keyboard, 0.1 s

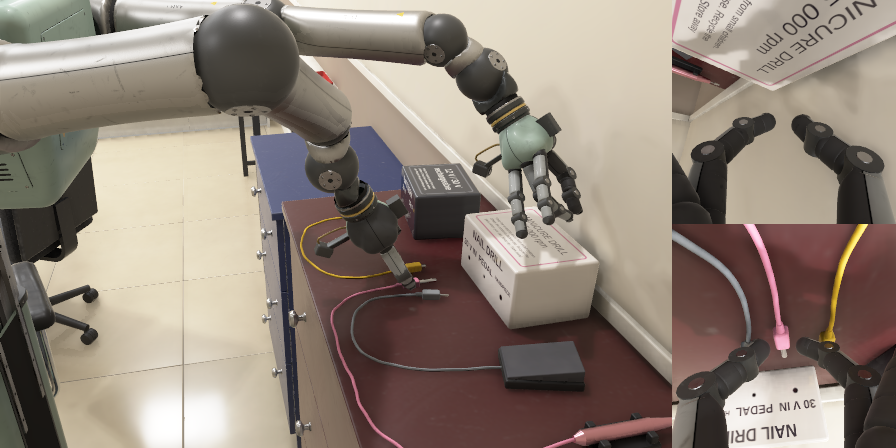R 101 547 880, 48 86 15, -21 -6 98, 22, tips 0 -21 144, 23 100 131, 0 18 146, -23 100 131. L 331 415 840, 51 73 -45, 64 3 77, 13, tips 0 16 144, 23 -102 129, 0 -15 146, -23 -102 129. Camera 1575, -1 46 89, 100 2 0

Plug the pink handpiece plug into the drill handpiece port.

R> f4 s1 x12 thumb 0 -13 6 index 0 4 -3 middle 0 21 9 ring 0 4 -3
